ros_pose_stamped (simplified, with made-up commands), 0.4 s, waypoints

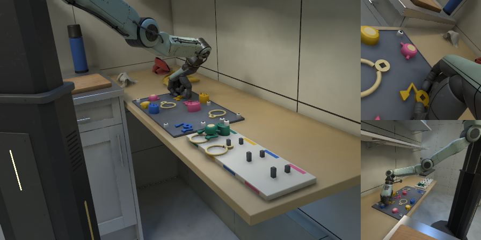R 704 -144 5, 1 -1 -100, 43 90 -1, 14, tips 22 32 129, 23 78 131, 8 53 90, -13 48 80. Base. Camera -778 -619 493, 89 29 -36, 28 -96 -8
pose: {position: {x: 0.7036, y: -0.1436, z: 0.0049}, orientation: {x: 0.220, y: 0.976, z: -0.004, w: 0.004}}
gripper: {position: 0.0144}
thumb: {thumb_x: 0.0221, thumb_y: 0.0320, thumb_z: 0.1287}
index: {index_x: 0.0232, index_y: 0.0785, index_z: 0.1305}
middle: {middle_x: 0.0079, middle_y: 0.0527, middle_z: 0.0896}
ring: {ring_x: -0.0132, ring_y: 0.0482, ring_z: 0.0799}
base: {forward: 0.0000, left: 0.0000, turn_left: 0.000}

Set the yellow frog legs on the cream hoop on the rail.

pose: {position: {x: 0.7016, y: -0.1446, z: 0.0066}, orientation: {x: 0.225, y: 0.974, z: -0.011, w: 0.000}}
gripper: {position: 0.0000}
thumb: {thumb_x: 0.0235, thumb_y: 0.0427, thumb_z: 0.1252}
index: {index_x: 0.0253, index_y: 0.0683, index_z: 0.1266}
middle: {middle_x: 0.0078, middle_y: 0.0528, middle_z: 0.0837}
ring: {ring_x: -0.0132, ring_y: 0.0483, ring_z: 0.0734}
base: {forward: 0.0002, left: 0.0000, turn_left: 0.000}
